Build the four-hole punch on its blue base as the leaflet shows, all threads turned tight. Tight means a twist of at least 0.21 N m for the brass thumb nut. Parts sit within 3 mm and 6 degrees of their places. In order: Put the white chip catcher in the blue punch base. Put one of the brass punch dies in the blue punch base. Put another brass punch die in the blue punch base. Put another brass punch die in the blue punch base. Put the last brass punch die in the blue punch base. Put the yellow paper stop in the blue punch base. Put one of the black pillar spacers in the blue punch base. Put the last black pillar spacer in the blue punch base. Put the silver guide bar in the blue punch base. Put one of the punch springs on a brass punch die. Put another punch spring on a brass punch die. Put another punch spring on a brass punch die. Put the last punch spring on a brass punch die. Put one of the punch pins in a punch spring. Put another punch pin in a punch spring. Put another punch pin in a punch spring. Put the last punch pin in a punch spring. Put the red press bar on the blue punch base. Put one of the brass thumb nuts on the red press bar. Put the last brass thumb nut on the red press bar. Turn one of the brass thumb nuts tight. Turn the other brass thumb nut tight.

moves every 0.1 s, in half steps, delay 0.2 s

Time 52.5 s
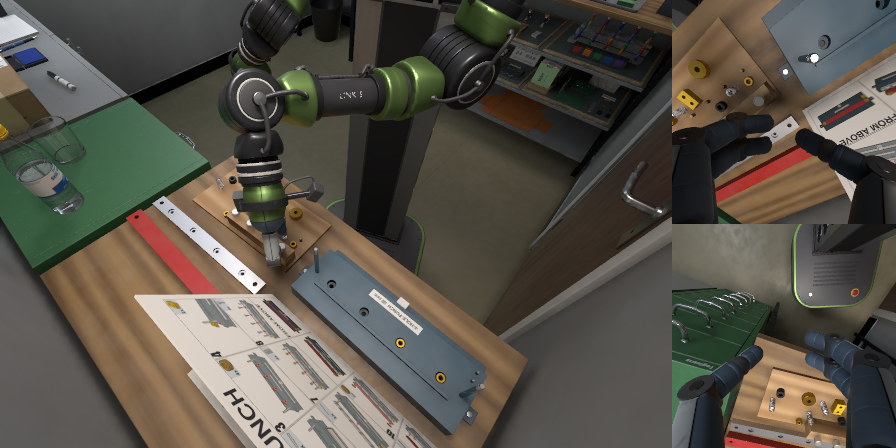C554 R455625421500600500596500473042t500470646i512529647m488529646e500549495 L474620327500600500513500401019t500519630i512482631m488482631e550571381

L407550596500526500500
L408554595500526500500
L410560591501524501500
L414564587501522501500
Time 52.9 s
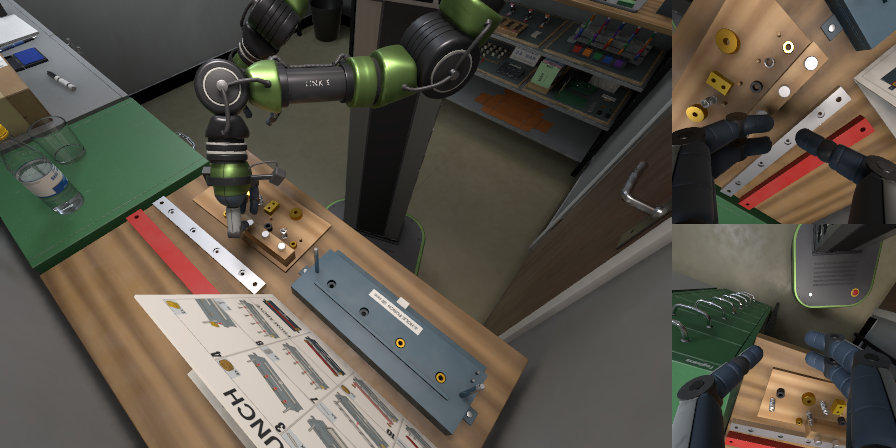C554 R455625421500600500596500473042t500470646i512529647m488529646e500549495 L458626343501600500498500400019t500519630i512482631m488482631e541568384

L431562567500516503500
L451554548500510503500
L474536525
hold
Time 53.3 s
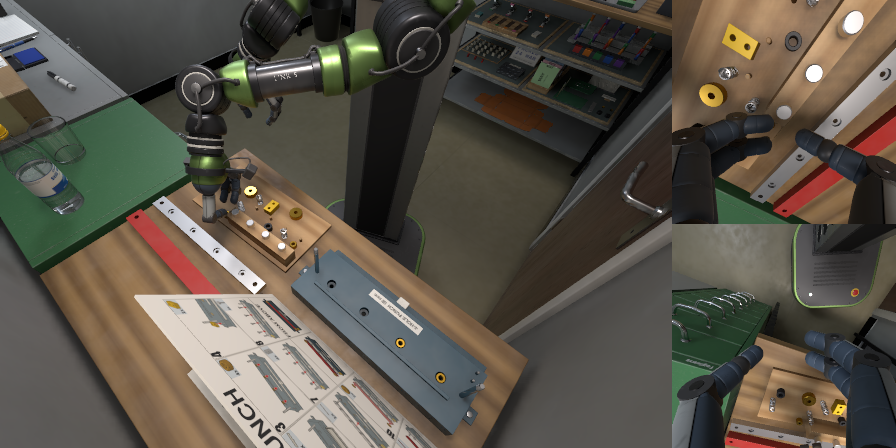C554 R455625421500600500596500473042t500470646i512529647m488529646e500549495 L444637357501600500485500401019t500519630i512482631m488482631e529561387

L499506504
hold
hold
hold
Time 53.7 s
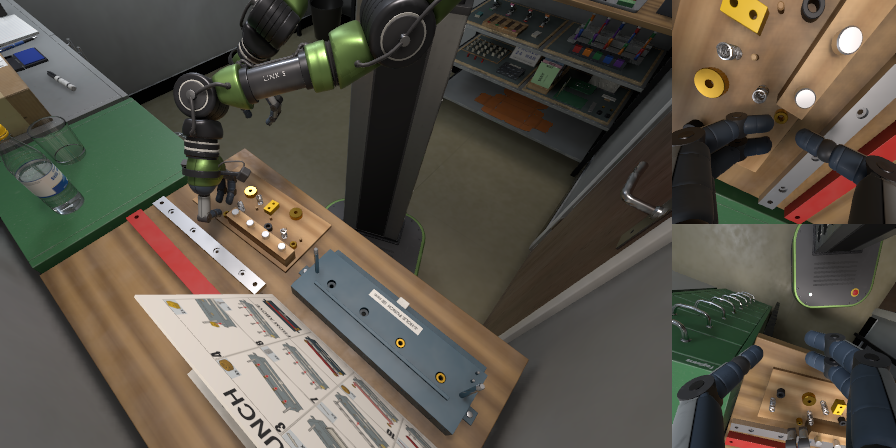C554 R455625421500600500596500473042t500470646i512529647m488529646e500549495 L440641360500600500483500401019t500519630i512482631m488482631e525558388

L503516500
L503532500
L503542500
L503540500
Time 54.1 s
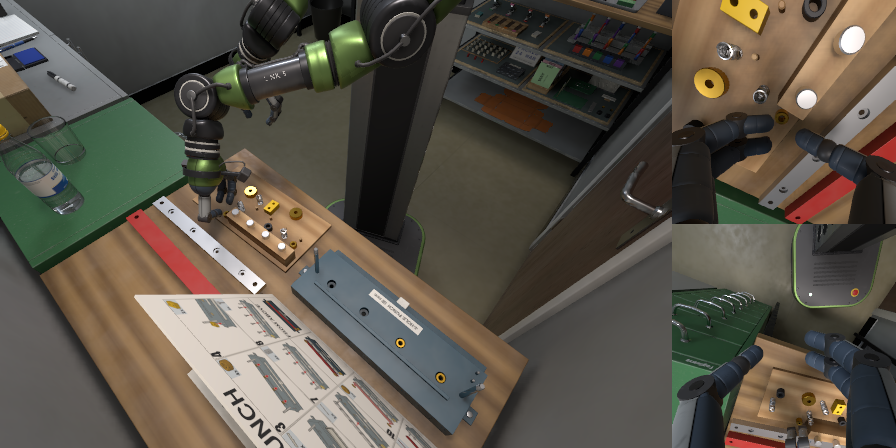C554 R455625421500600500596500473042t500470646i512529647m488529646e500549495 L440642360500600500483500401019t500519630i512482631m488482631e524558388

L501526501
L503514500
hold
hold
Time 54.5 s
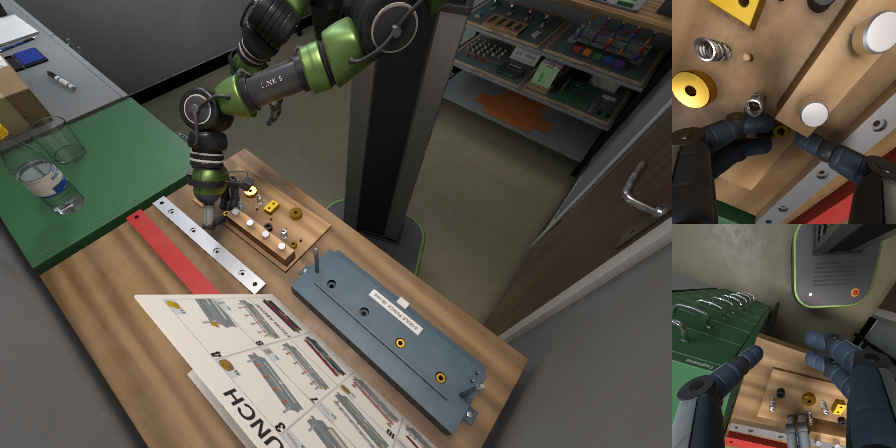C554 R455625421500600500596500473042t500470646i512529647m488529646e500549495 L440648360500600500483500401019t500519630i512482631m488482631e520554388

hold
hold
Lt500495500i500506499m500505500
hold
Lt500495500m500505500
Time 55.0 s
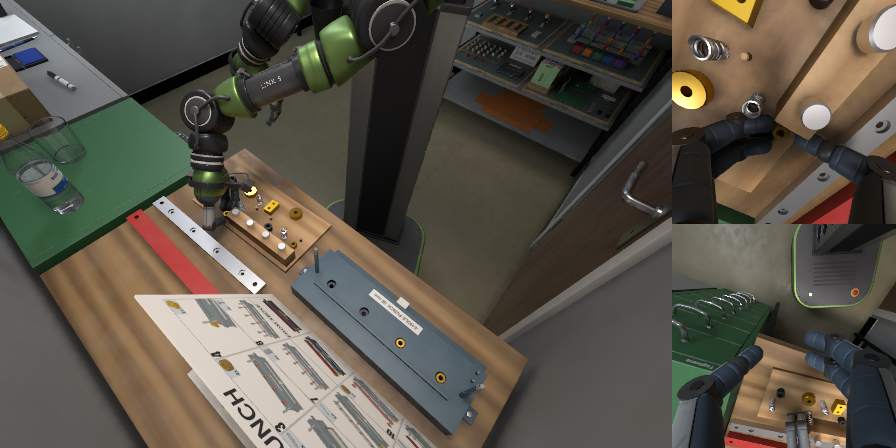C554 R455625421500600500596500473042t500470646i512529647m488529646e500549495 L440649360500600500483500401019t500519629i512483631m488482631e520554387

Lt500495500i500505500m500505500
Lt500501500i500499500m500505500
Lt500501500i500499500m500505500
Lm500505500
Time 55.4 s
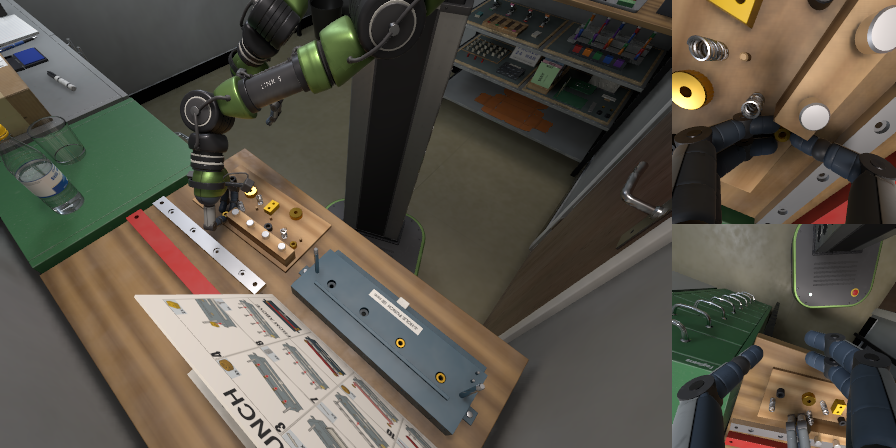C554 R455625421500600500596500473042t500470646i512529647m488529646e500549495 L440649360500600500483500401008t500514630i512488631m488488631e520554387

Lt500499500i500501500m500500499
L503494500
L501484501
L500474500m500499500
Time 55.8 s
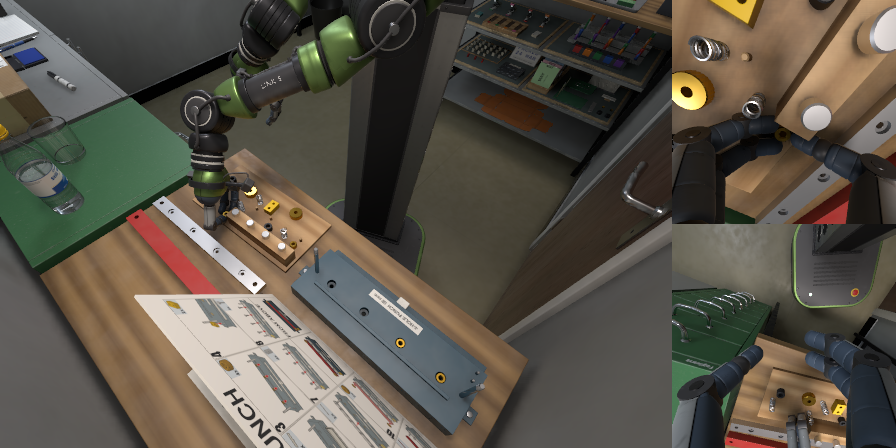C554 R455625421500600500596500473042t500470646i512529647m488529646e500549495 L440649360500600500483500401008t500515629i512487631m488492631e520554387

L500466500
L503460497
L507456493
L516444479500496500500
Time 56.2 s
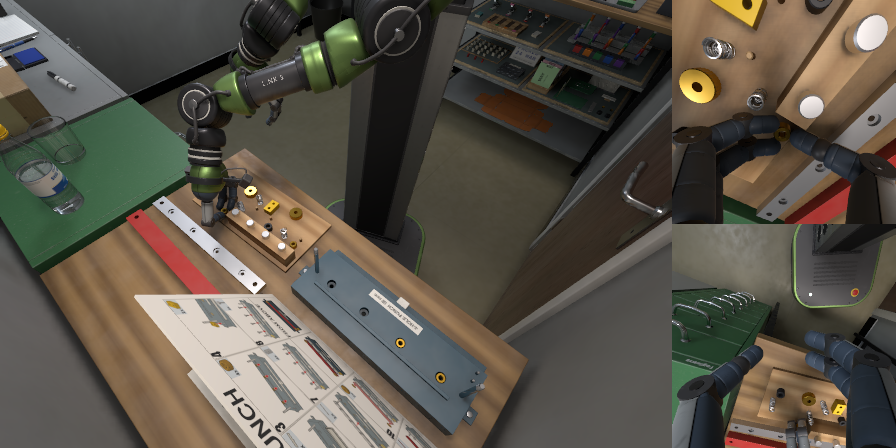C554 R455625421500600500596500473042t500470646i512529647m488529646e500549495 L440645360500600500483500401008t500514629i512487631m488490630e522556388

L530432457500490500500
L550424434500486500500
L572426419500486500500
L589432413501488499500
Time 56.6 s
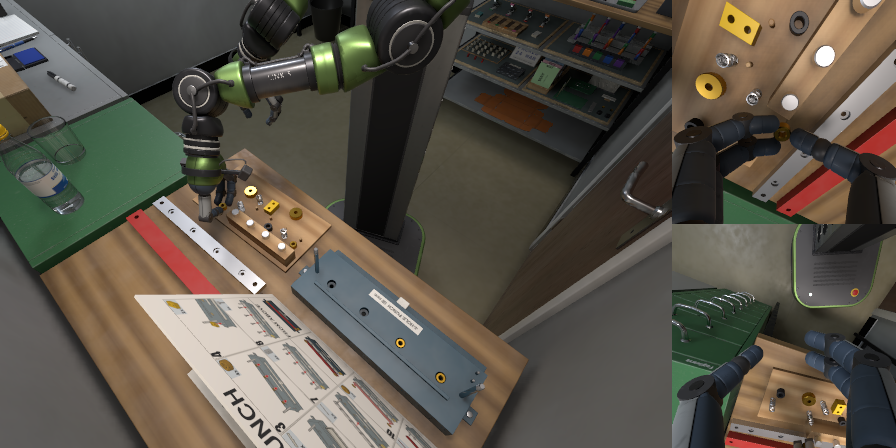C554 R455625421500600500596500473042t500470646i512529647m488529646e500549495 L443636355500600500486500401008t500514629i512487631m488490630e528560387

L601440415
L611448422
L618456429499500499500
L624462435499504499500
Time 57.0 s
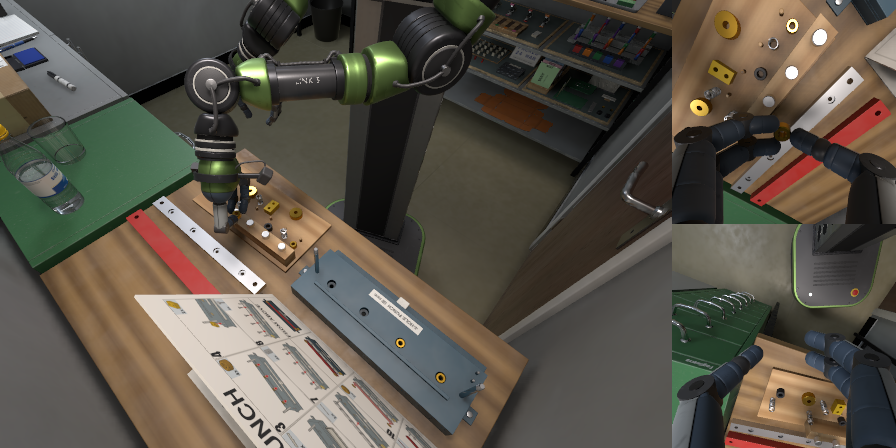C554 R455625421500600500596500473042t500470646i512529647m488529646e500549495 L457625342500600501492501400008t500514629i512487631m488490630e539567384

L629464441
L631466442
L632468441500500500500
L621486438500492500500
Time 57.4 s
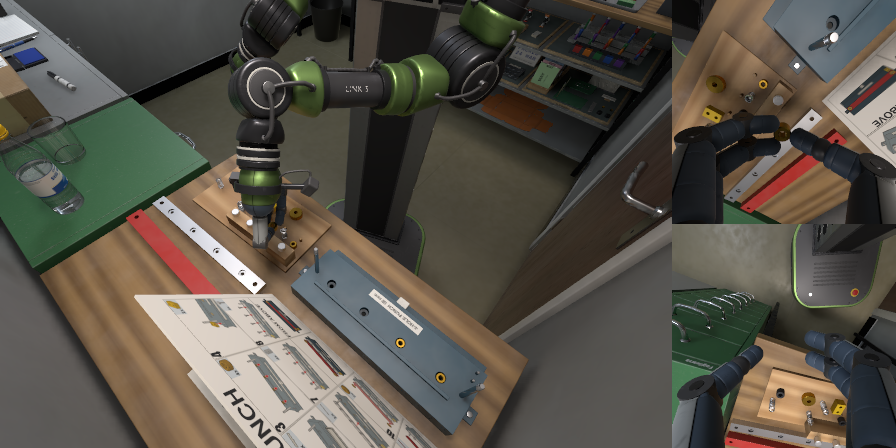C554 R455625421500600500596500473042t500470646i512529647m488529646e501549495 L477619331500600500491500400008t500514629i512487631m488490630e554573384

L608518433500482500500
L581558440499478499500
L553596454499480499500
L529610472499486499500
